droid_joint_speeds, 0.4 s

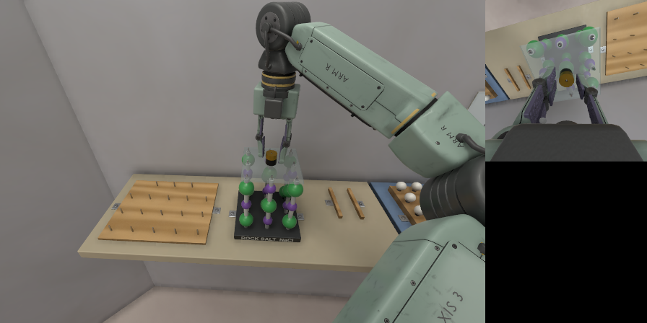R joints 54 112 -65 94 -65 112 60, 683 -18 223, 0 0 -100, 17 98 0, 36. Torso joints 606. Camera 243 8 502, 81 8 -58, 9 -100 0

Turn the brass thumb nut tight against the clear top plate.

[0.01, 0.03, -0.03, -0.01, 0.03, -0.03, -2.08, 0.70, 0.000]
